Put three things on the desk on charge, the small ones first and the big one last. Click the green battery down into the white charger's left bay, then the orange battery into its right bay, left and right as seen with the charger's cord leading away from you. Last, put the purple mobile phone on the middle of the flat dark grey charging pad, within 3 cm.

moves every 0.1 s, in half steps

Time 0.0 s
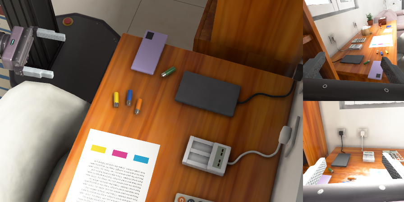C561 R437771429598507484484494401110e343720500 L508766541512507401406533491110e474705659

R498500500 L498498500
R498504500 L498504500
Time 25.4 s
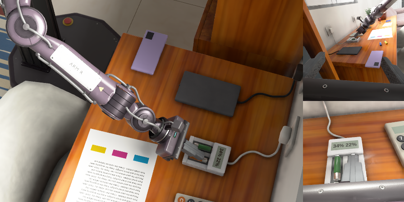C561 R531824381577559474468500405000e421744433 L508786541512507401406533491110e474725659

R496516502500500500500
R496522502
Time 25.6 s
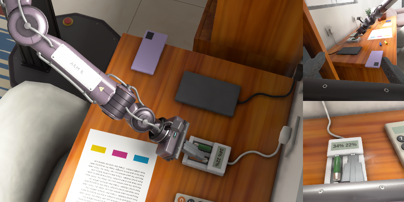C561 R531824381577558473468500405000e422745433 L508786541512507401406533491110e474725659

R496524502
hold
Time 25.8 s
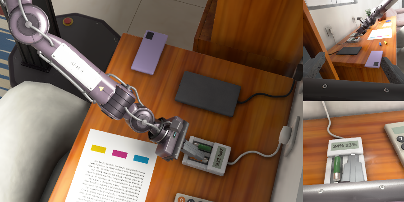C561 R531824381578557473468500405000e423745434 L508786541512507401406533490110e474725659

hold
hold
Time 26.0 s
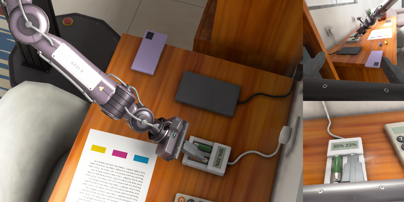C561 R531824381578557473468500405000e423745434 L508786541512507401406533491110e474726659

R492492505
R487464513503496506540
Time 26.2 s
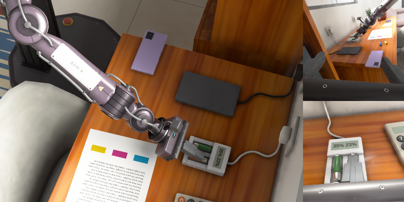C561 R531824382577558474468500405000e421745433 L508786541512507401406533490110e474726659

R481452534500482502540
R472460557500470500540
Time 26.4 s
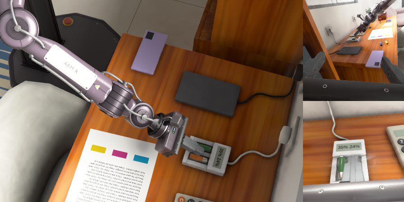C561 R530819384578559478473500404000e415742429 L509786540512507401406533491110e474725659

R467478572500464500540
R471488573500464500540
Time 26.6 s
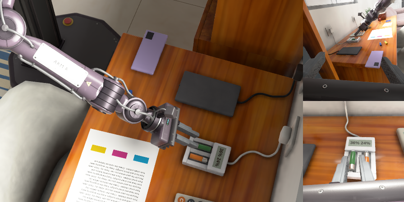C561 R526816392580559489486500401028e409739427 L508786541512507401406533491110e474725659

R473496571500464502540
R473496569500462502540
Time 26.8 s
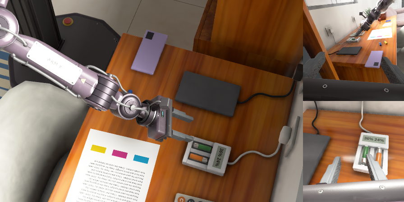C561 R523816400581559499500499400056e406736425 L508786541512507401406533491110e474725659

R471498569500462500538
R469496570500464500500
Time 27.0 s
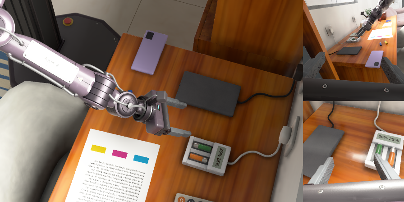C561 R520816407580559511514499401085e404734424 L508786540512507401406533491110e474725659

R469496572500464500500
R471494569500464500500
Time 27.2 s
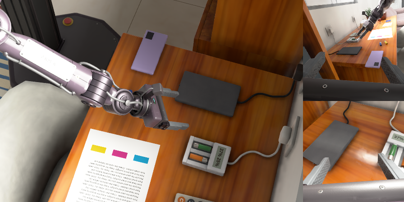C561 R517816415577560521527499404094e403732423 L508786540512507401406533491110e474725659

R469496570500464502500
R469498570500464502500
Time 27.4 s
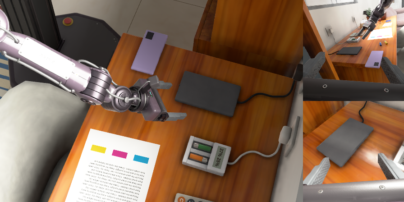C561 R514815422573560532540499408094e402730422 L508786541512507401406533491110e474725659

R467500570500464500500
R469498568500464500500
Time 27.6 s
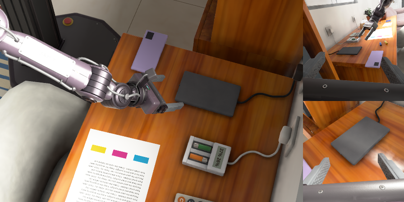C561 R511816428569560539549500413094e402729422 L508786541512507401406533491110e474725659

R467500570500464500500
R467502568500464500500
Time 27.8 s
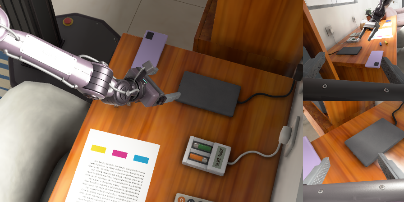C561 R507816437562560550563499423094e403728421 L508786541512507401406533491110e474725659

R467504568500464502500
R467504568500464502500
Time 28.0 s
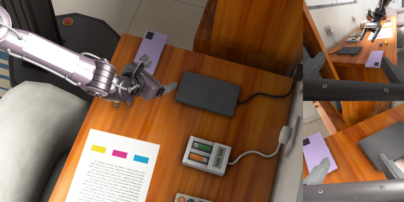C561 R503816445554561558573500432094e404728421 L508786541512507401406533491110e474725659

R465506568500462500500
R465506566498462500500
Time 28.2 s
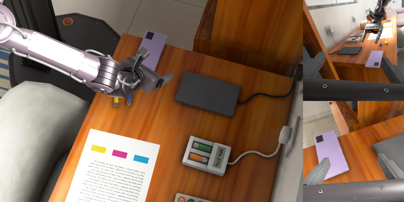C561 R500817452545561565582500443094e407728421 L508786541512507401406533491110e474725659

R467508566498464500500
R467510566500466502500
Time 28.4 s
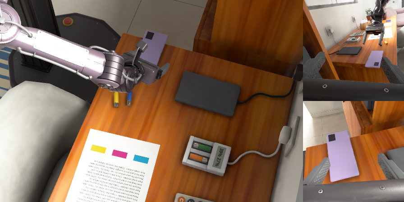C561 R497818457538561569588499452094e410729421 L508786541512507401406533491110e474725659

R476518555500474502500
R488524541500484500500
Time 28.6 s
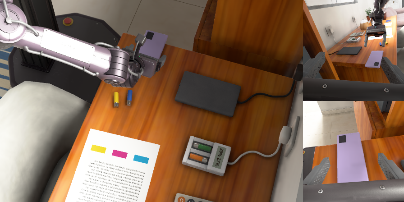C561 R494820466528561574594500465094e413730422 L508786541512507401406533491110e474725659

R495518525500492500500
hold
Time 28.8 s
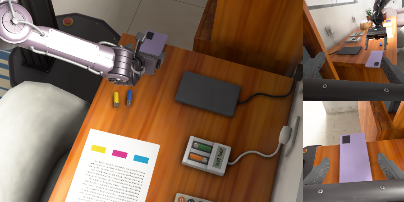C561 R493822468525561575595500468094e415731423 L508786541512507401406533491110e474725659

hold
hold
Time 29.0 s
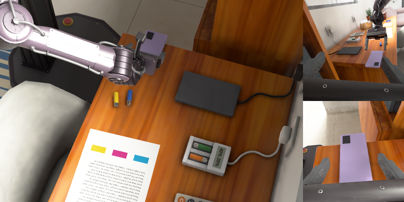C561 R493822469525561575595500468094e415731423 L508786541512507401406533491110e474725659

R504508518e507516509
R509518533
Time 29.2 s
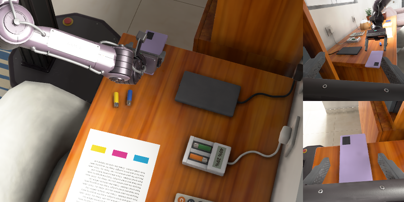C561 R494824471525561575595500468094e415732424 L508786541512507401406533491110e474725659

R510526535
R509530529
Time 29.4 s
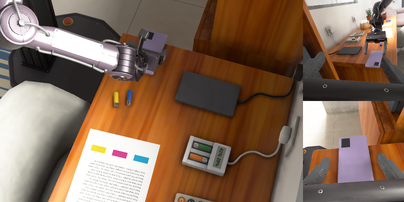C561 R495827475525561575595500468094e417735426 L508786541512507401406533491110e474725659

R504530518
R501526506
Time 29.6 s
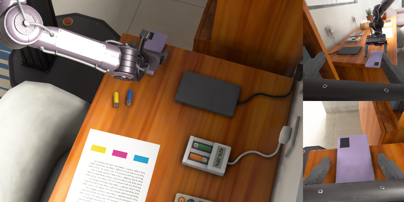C561 R496830476525561575595500468094e419737427 L508786541512507401406533491110e474725659

hold
R498502500
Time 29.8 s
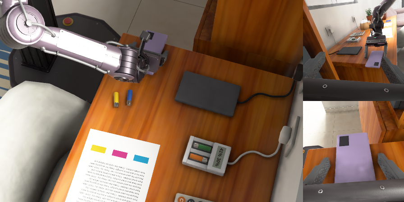C561 R496831476525561575595500468094e419738428 L508786541512507401406533491110e474725659

hold
R498500500498498500460
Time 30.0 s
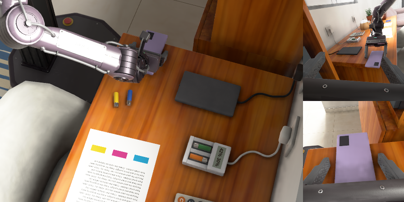C561 R496831476525561575595500468094e419738428 L508786541512507401406533491110e474725659

R498498502498498500460
R500498502500500500460
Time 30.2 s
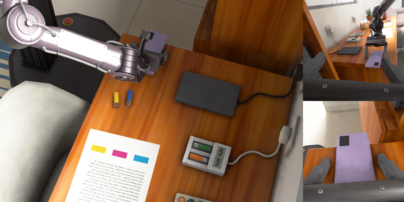C561 R496831476524562575595500469094e420738428 L508786541512507401406533491110e474725659

hold
R498498500500500498460
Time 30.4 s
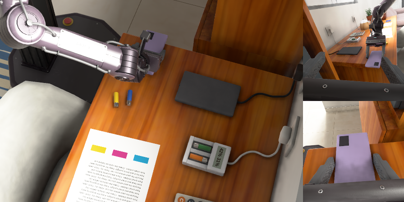C561 R496831476525562575595500469074e420738428 L508786541512507401406533491110e474725659

R498498500500500498460
R498498500500500500490
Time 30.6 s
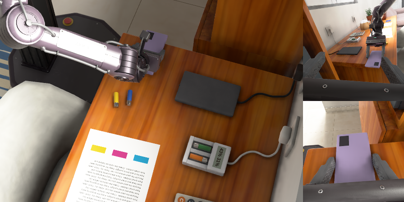C561 R496831476525562575595500469073e419738428 L508786541512507401406533491110e474725659

R498498500500500500490
R498498500500500500490
hold
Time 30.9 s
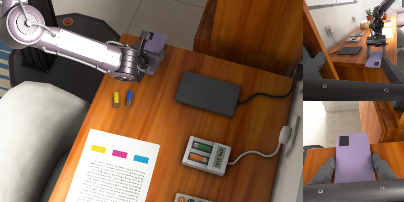C561 R496831476525562575595500469073e419738428 L508786541512507401406533491110e474725659

hold
hold
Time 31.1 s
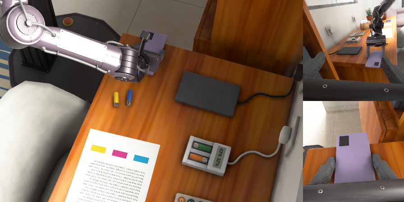C561 R496831476525562575595500469073e419738428 L508786541512507401406533491110e474725659

hold
R500468500
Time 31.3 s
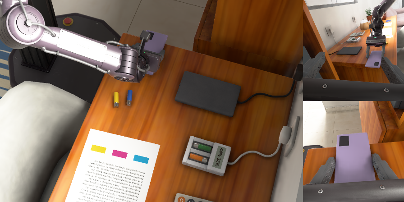C561 R496831476525562575595500469073e419738428 L508786541512507401406533491110e474725659

R504438498500504500500
R517438488500516500500
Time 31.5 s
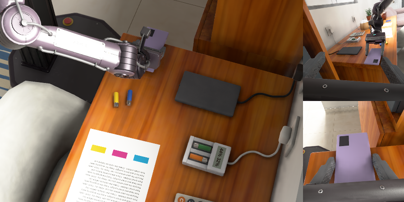C561 R496825476526562574595500467073e417735426 L508786541512507401406533491110e474725659

R528454477502528500500
R535470472502536498500
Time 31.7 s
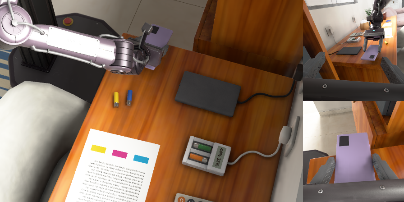C561 R498821474531562572592500461073e413733424 L508786541512507401406533491110e474725659

R537484470500536498500
R535492470500536500500
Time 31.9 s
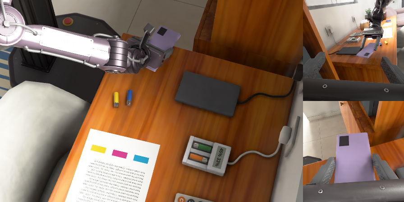C561 R504818470543562566584500446073e409733424 L508786541512507401406533491110e474725659

R537492470500536500500
R535492470500536500500
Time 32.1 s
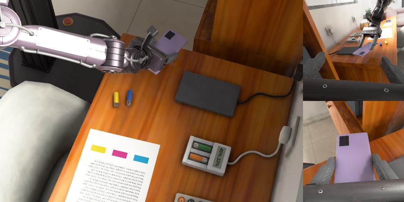C561 R508818467551562559576500435073e407734424 L508786541512507401406533491110e474725659

R535492470500536498500
R535494468500536498500
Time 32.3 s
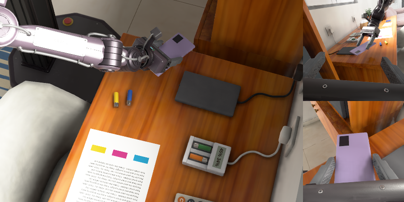C561 R512817463559562552566500425073e406734424 L508786541512507401406533491110e474725659

R535496468500536500500
R535496470500536500500
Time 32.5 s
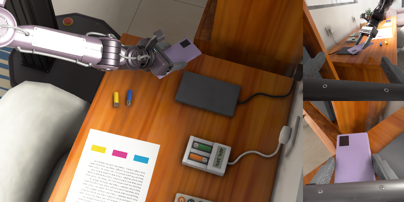C561 R516817460566562543555500417073e405735425 L508786541512507401406533491110e474725659

R533498470500536498500
R533500468500534498500
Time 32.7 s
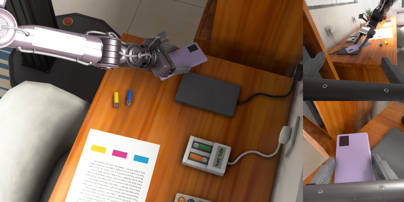C561 R520817456571562534543500410073e404737426 L508786541512507401406533491110e474725659

R533500466500534500500
R533502468500536500500
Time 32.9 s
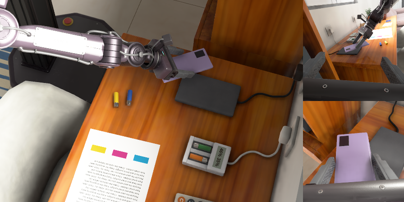C561 R524817453575562524531500405073e405739427 L508786541512507401406533491110e474725659

R531504469500536498500
R531504469500536498500
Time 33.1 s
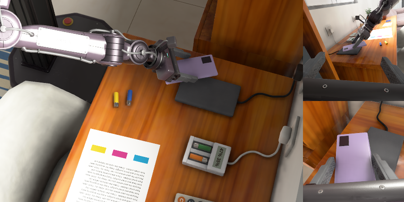C561 R528818449578561514517500402073e406742429 L508786541512507401406533491110e474725659

R531506467500536500500
R531508469500536500500
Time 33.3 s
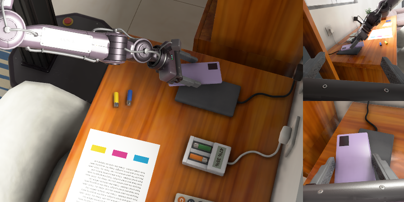C561 R531819445579562503504500400073e408744431 L508786541512507401406533491110e474725659

R531508469500536500500
R529508467500536500500
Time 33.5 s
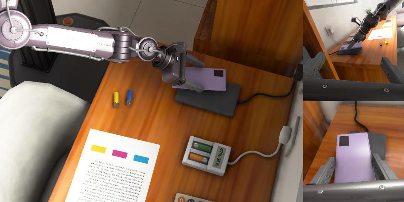C561 R535820442578562492490500401073e411748434 L508786541512507401406533491110e474725659

R527510469500534498500
R522518476500526498500
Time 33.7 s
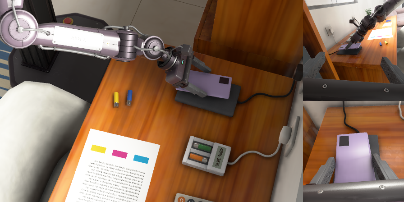C561 R538822438577561482477500403073e414751437 L508786541512507401406533491110e474725659

R516524482500518500500
R509526491500510500500
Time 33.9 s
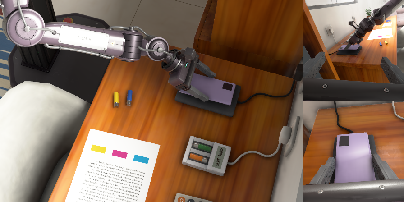C561 R540825436575561476470500405073e417753439 L508786541512507401406533491110e474725659

R504524498
R500514500
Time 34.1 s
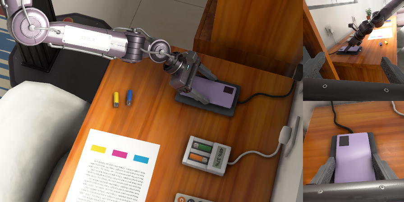C561 R541828435575561475468500405073e419754441 L508786541512507401406533491110e474725659

hold
hold
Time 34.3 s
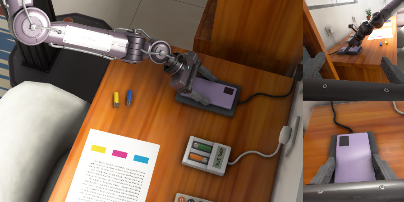C561 R541828436575561475468500405073e419754442 L508786541512507401406533491110e474725659

R498498500500500500523
hold
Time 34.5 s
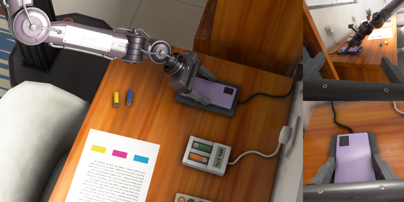C561 R541828436575562475468500405073e419754442 L508786541512507401406533491110e474725659

hold
hold
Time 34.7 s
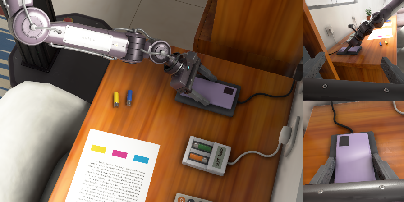C561 R541828436575562475468500405081e419754442 L508786541512507401406533491110e474725659

hold
hold
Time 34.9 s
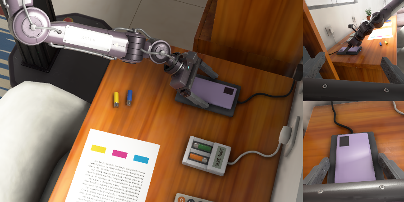C561 R541828436575561475468500405096e419754442 L508786541512507401406533491110e474725659

R496494500500500500514
R488472501
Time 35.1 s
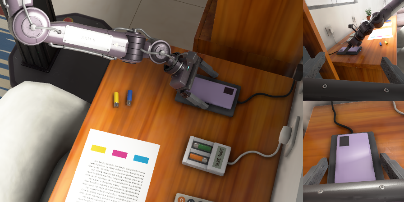C561 R541828436575562475468500405110e419754441 L508786541512507401406533491110e474725659

R479446506
R461432514
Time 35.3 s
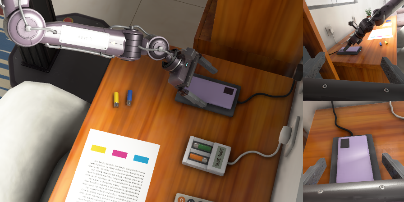C561 R539822436575561475468500405110e416752438 L508786541512507401406533491110e474725659

R442428520
R436428521
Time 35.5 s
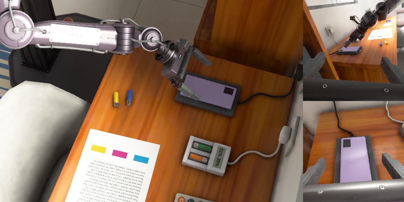C561 R533815438575562475468500405110e409748434 L508786541512507401406533491110e474725659

R438430521
R448442518
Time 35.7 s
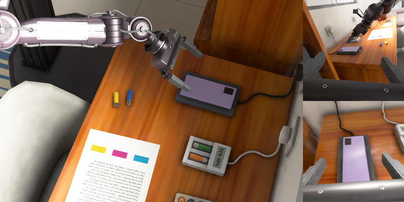C561 R526807441575562475468500405110e403744430 L508786541512507401406533491110e474725659

R459456514
R477476508
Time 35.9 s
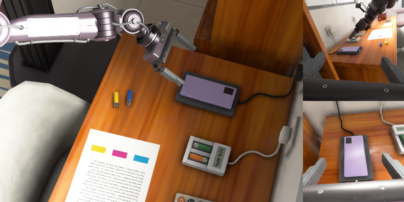C561 R522802442575561475468500405110e399740428 L508786541512507401406533491110e474725659

hold
hold
